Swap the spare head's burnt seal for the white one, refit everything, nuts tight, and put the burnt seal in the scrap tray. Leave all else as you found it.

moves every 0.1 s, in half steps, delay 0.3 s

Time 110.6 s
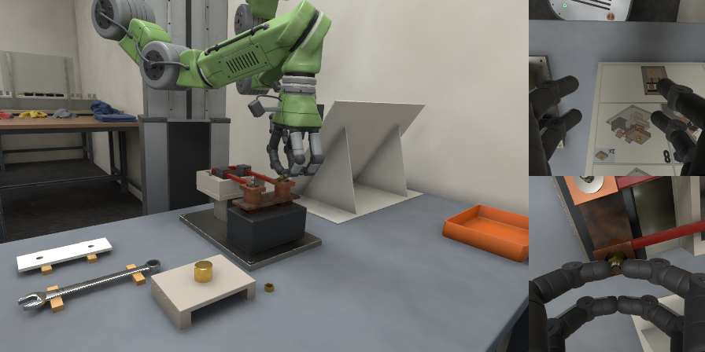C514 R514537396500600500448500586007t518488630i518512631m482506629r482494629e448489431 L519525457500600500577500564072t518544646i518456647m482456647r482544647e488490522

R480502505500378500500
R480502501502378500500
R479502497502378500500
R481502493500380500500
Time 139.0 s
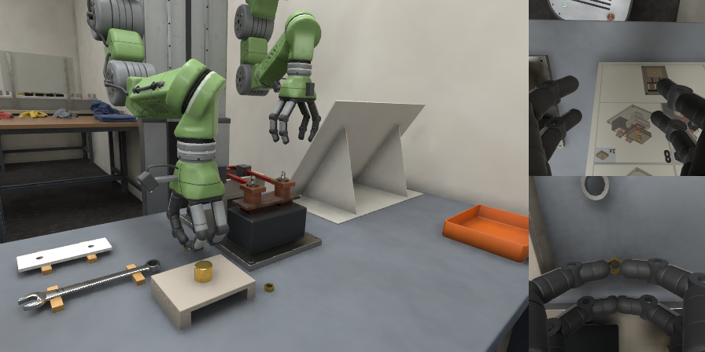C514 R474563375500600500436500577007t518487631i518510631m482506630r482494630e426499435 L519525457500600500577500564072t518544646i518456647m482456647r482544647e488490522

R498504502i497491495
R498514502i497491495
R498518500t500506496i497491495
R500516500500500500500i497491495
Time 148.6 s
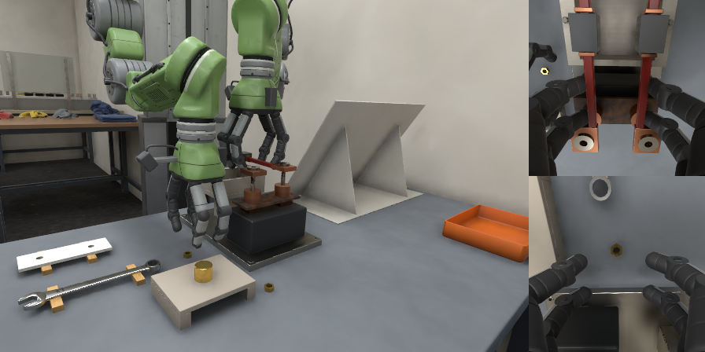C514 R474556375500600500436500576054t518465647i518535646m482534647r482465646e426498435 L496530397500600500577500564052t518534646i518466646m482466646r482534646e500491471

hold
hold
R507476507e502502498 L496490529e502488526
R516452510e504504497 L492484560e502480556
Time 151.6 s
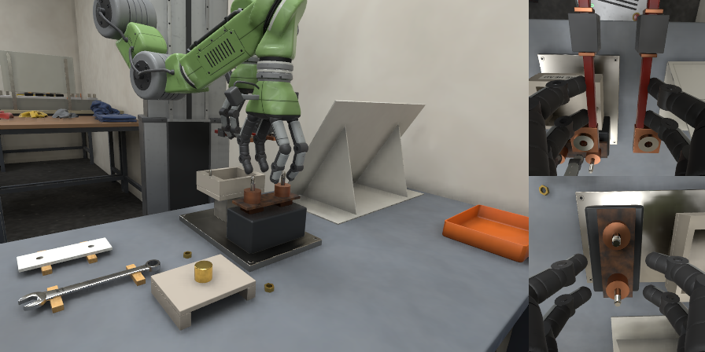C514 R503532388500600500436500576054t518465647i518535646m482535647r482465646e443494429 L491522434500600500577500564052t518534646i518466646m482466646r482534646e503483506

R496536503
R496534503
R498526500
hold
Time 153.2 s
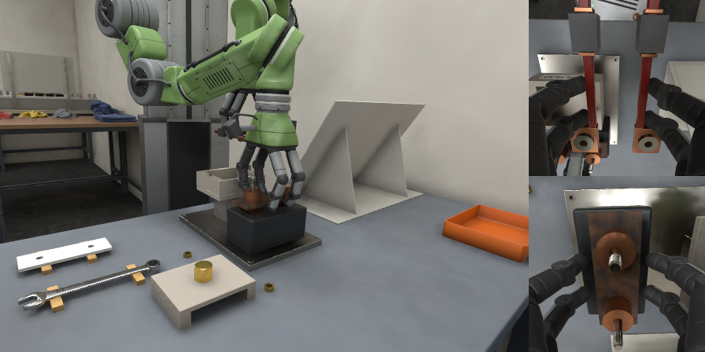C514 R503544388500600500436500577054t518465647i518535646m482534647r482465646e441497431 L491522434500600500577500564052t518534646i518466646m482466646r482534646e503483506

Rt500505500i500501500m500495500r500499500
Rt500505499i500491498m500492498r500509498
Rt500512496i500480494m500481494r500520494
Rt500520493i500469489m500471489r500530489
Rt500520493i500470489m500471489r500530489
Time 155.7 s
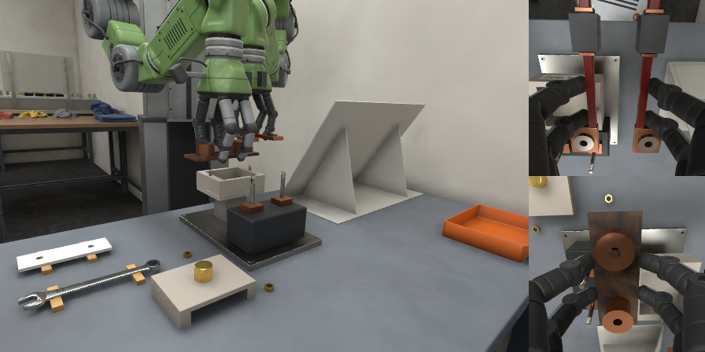C514 R480525386501600500436501577038t518473646i518527646m482527646r482473646e428491436 L491522434500600500577500564052t518534646i518466646m482466646r482534646e503483506

R447582499
R462590499
R468592500
R472586502
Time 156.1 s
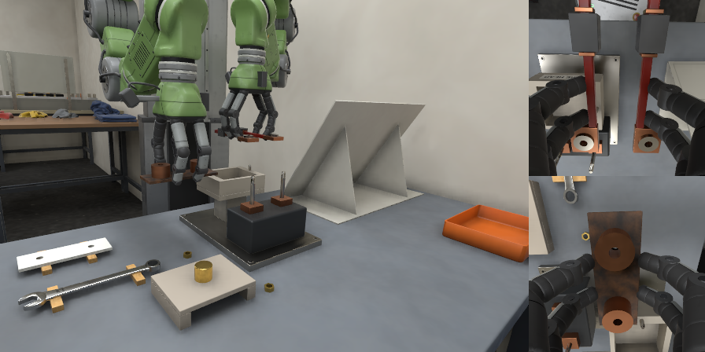C514 R463537385500600500436500577038t518473646i518527646m482527646r482473646e419497443 L491522434500600500577500564052t518534646i518466646m482466646r482534646e503483506

R476570501
R484544502
R492518501
hold
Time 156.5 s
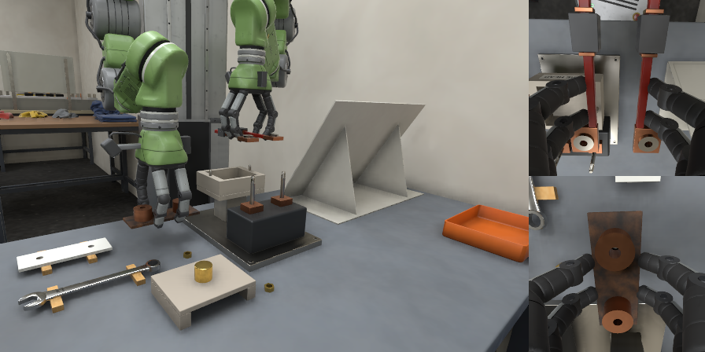C514 R456556384500600501436499576038t518473646i518527646m482527646r482473646e415502448 L491522433500600500577500564052t518534646i518466646m482466646r482534646e503483506

hold
hold
hold
R500506502
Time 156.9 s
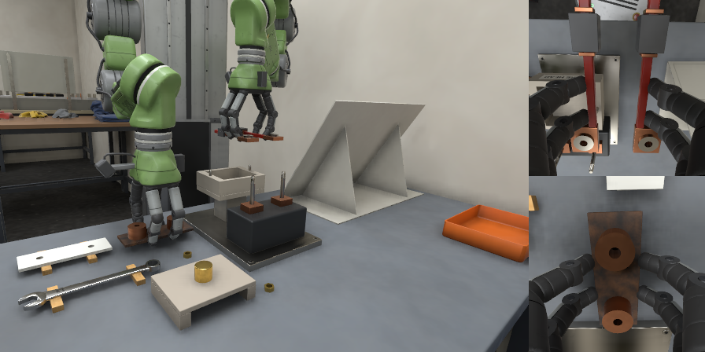C514 R454562384500600500436500576038t518473646i518527646m482527646r482473646e414503449 L491522434500600500577500564052t518534646i518466646m482466646r482534646e503483506

R498512502
R498510502
hold
hold
hold
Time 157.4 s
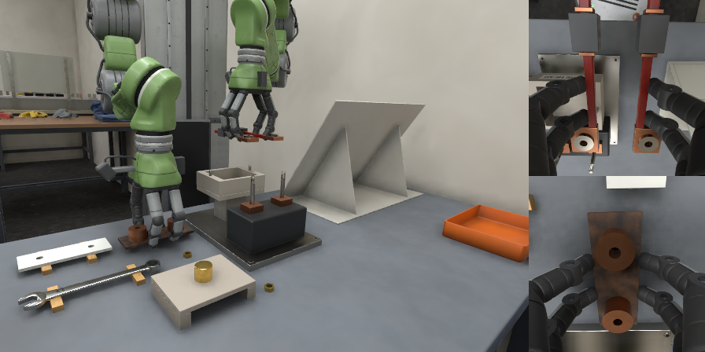C514 R454563384500600500435500576038t518473646i518527646m482527646r482473646e414503450 L491522434500600500577500564052t518534646i518466646m482466646r482534646e503483506

R500500502t500510497i500485496m500485496r500515496
Rt500499500i500499500m500499500r500501500
Ri500501500m500501500r500499500
Rt500499500i500502500m500502500r500499500
Rt500499500i500502500m500502500r500499500
Rt500498500i500503500m500503500r500498500
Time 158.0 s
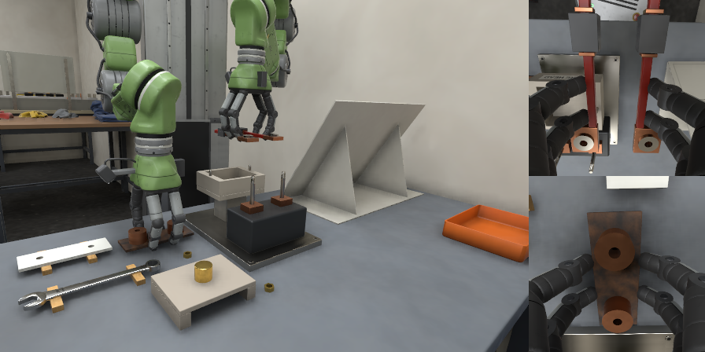C514 R454564384500600500435500576040t518471646i518528646m482528646r482472646e414503449 L491522434500600500577500564052t518534646i518466646m482466646r482534646e503483506

Rt500494500i500507500m500508500r500492500
Rt500494500i500508500m500509500r500491500
Ri500508500m500508500r500491500
Ri500506500m500506500r500493500
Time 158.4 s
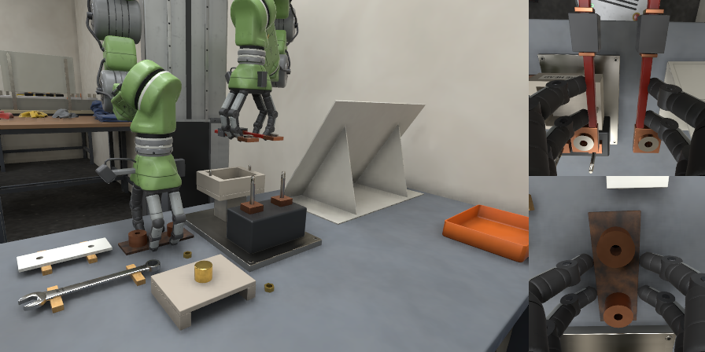C514 R454564384500600500436500576044t518470646i518530646m482530646r482471646e414503449 L491522434500600500577500564052t518534646i518466646m482466646r482534646e503483506

R498488502
R498468502
R493454495i500499500m500498500r500502500
R480450487i500497500m500497500r500504500
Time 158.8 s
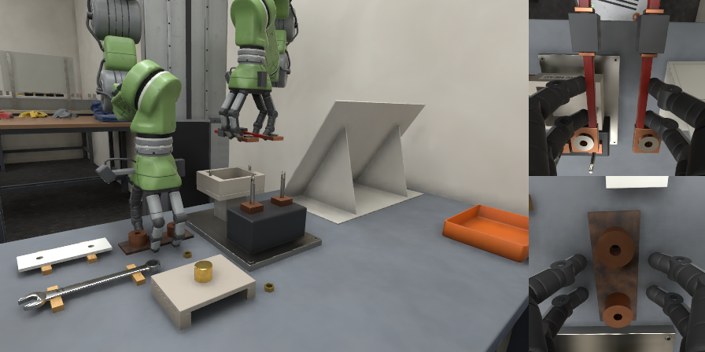C514 R454564384500600500435500576057t518464646i518538646m482539646r482461646e414503449 L491522434500600500577500564052t518534646i518466646m482466646r482534646e503483506

R458460474
R433470457m500498500
R415486443
R409498438
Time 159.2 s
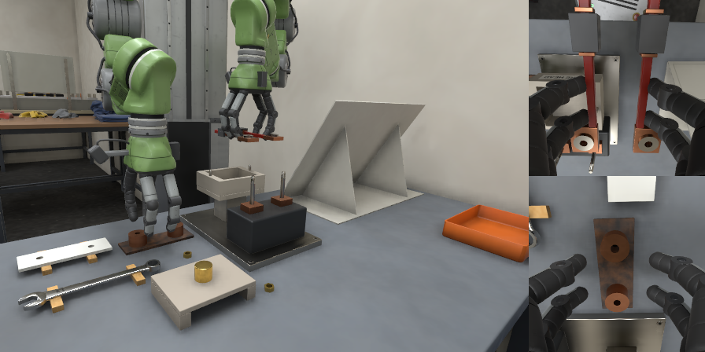C514 R451555382500600500435500576057t518464646i518538646m482538646r482462646e414502449 L491522434500600500577500564052t518534646i518466646m482466646r482534646e503483506

R406508436
R409510440
R422510450
R440506462
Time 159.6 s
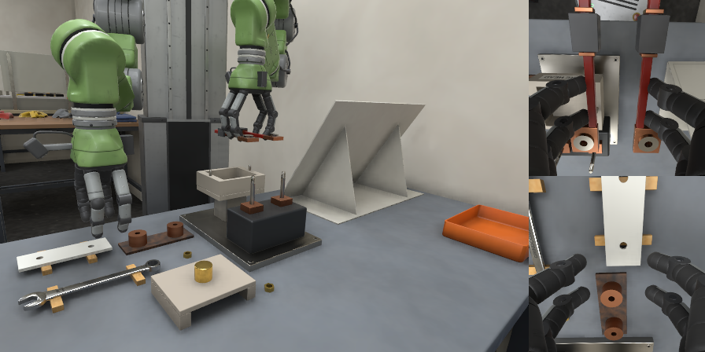C514 R434553371501600500436500576056t518464646i518536646m482537646r482464646e415501445 L491522434500600500577500564052t518534646i518466646m482466646r482534646e503483506

R464504477498502502500
hold
R496500501
hold
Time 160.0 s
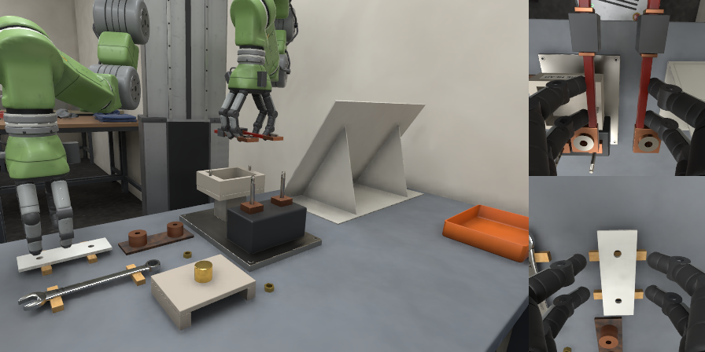C514 R420555360501600501436500577056t518464646i518536646m482537646r482464646e415501437 L491522433500600500577500564052t518534646i518466646m482466646r482534646e503483506

hold
hold
R500498502
R502498502
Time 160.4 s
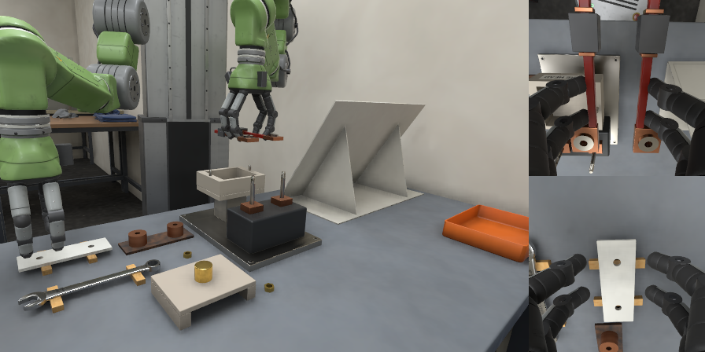C514 R419555360500600500436500577056t518464646i518536646m482537646r482464646e415501436 L491522434500600500577500564052t518534646i518466646m482466646r482534646e503483506

Lt500481496i500529491r500470490
hold
hold
R501518504
R501538504
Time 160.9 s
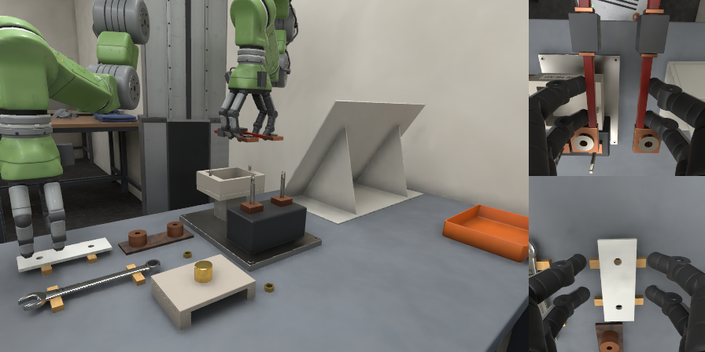C514 R419555360500600500436500577056t518464646i518536646m482537646r482464646e415501436 L491522433500600500577500564052t518534646i518466646m482466646r482534646e503483506

R501542504
R500532502
R501518504
hold
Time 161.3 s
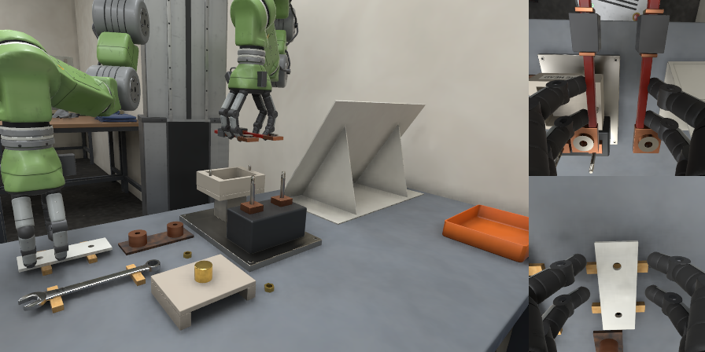C514 R419560360500600501436499577056t518464646i518536646m482537646r482464646e415501437 L491522434500600500577500564052t518534647i518466646m482466646r482534646e503483506

hold
R500498502
Rt500502500i500497500m500497500r500503500
Rt500508500i500492500m500492500r500508500
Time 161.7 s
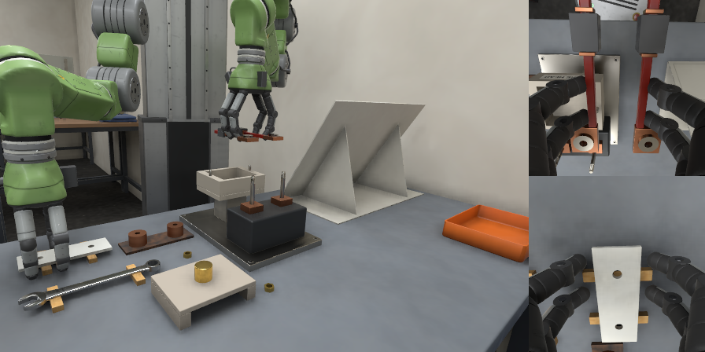C514 R419564360500600500436500577056t518464646i518536646m482537646r482464646e415502437 L491522433500600500577500564052t518534647i518466646m482466646r482534646e503483506

Rt500502500i500499500m500499500r500501500
Rt500506499i500491499m500491499r500509499
Rt500502500i500498500m500498500r500502500
Rt500504500i500496500m500496500r500504500
Rt500500501i500500501m500500501r500500501
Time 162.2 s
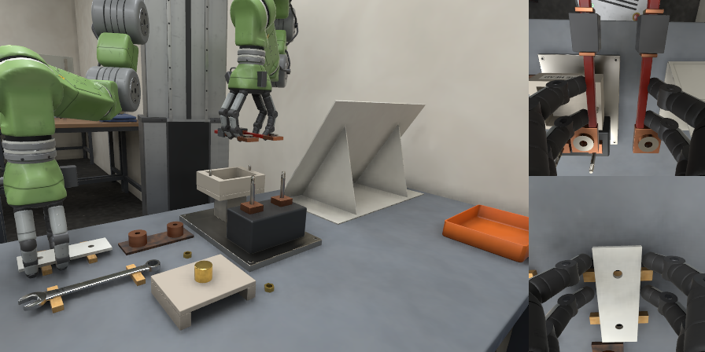C514 R419564360500600500436500577047t518469646i518532646m482533646r482468646e415502437 L491522433500600500577500564052t518534647i518466646m482466646r482534646e503483506

Rt500508498i500488497m500488497r500512497
Rt500515495i500476493m500476493r500523493
Rt500521493i500470489m500470489r500529489
hold
Rm500472490
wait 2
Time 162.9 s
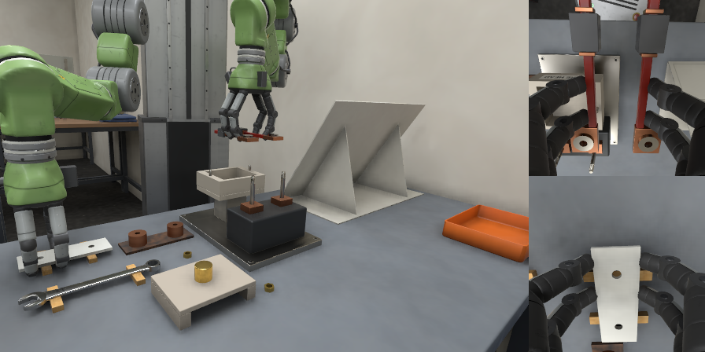C514 R419564360500600500436500577038t518473646i518527646m482527646r482473646e415502437 L491522433500600500577500564052t518534647i518466646m482466646r482534646e503483506

R500496502
R500480502
R503464504
R515456508
R536454511
R565448519
R588442526
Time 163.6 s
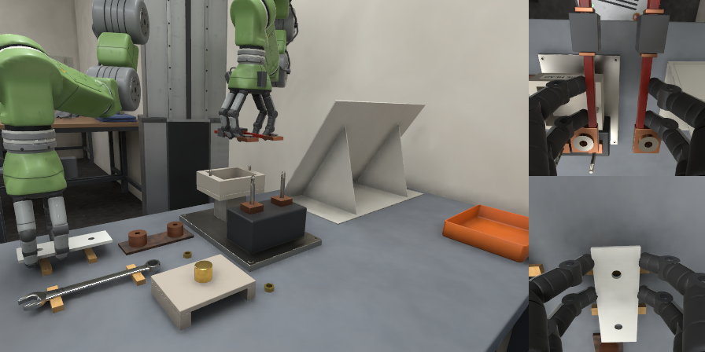C514 R420559360500600500436500577038t518473646i518527646m482527646r482473646e415501437 L491522433500600500577500564052t518534647i518466646m482466646r482534646e503483506

R603438532
R608436534
R608434534
R610434533
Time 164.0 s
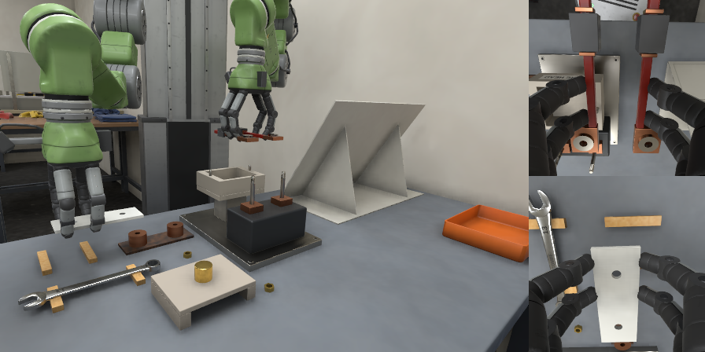C514 R434548364499600499436500577038t518473646i518527646m482527646r482473646e416500438 L491522433500600500577500564052t518534647i518466646m482466646r482534646e503483506

R610434533
R610436533
R614452535
R618470536
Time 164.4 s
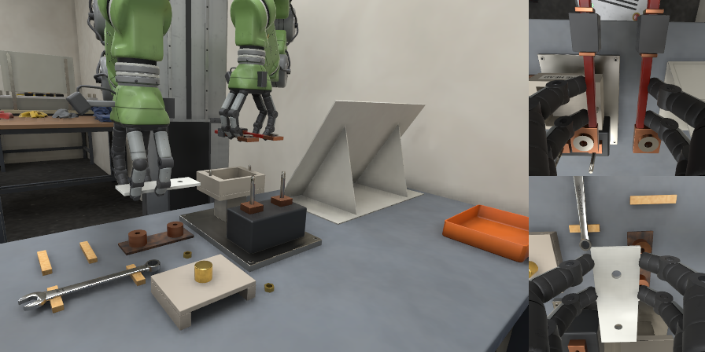C514 R456535371499600499436500577038t518473646i518527646m482527646r482473646e421497436 L491522434500600500577500564052t518534647i518466646m482466646r482534646e503483506

R620490538
R614504535
R591512528
R564514521
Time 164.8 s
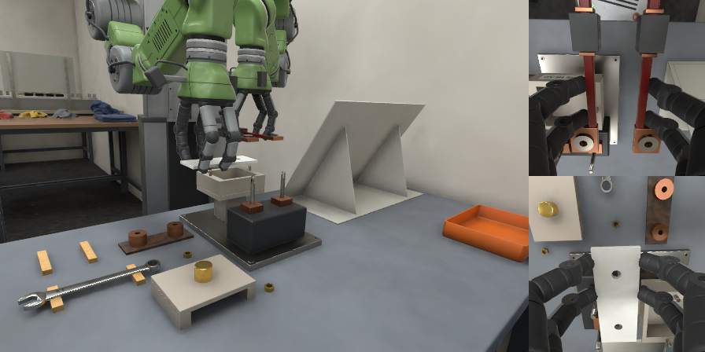C514 R480527378499600499436500577038t518473646i518527646m482527646r482473646e430492431 L491522434500600500577500564052t518534647i518466646m482466646r482534646e503483506

R532510512
hold
hold
R496498501500498498500
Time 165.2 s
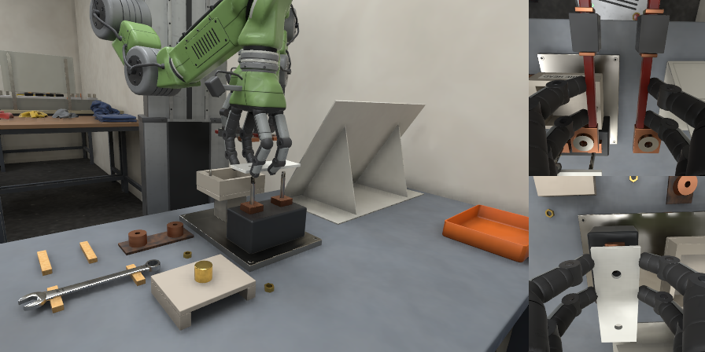C514 R497530383499600500436499577038t518473646i518527646m482527646r482473646e440492428 L492522434500600500577500564052t518534647i518466646m482466646r482534646e503483506

hold
R500498502
R500500502
R498506500
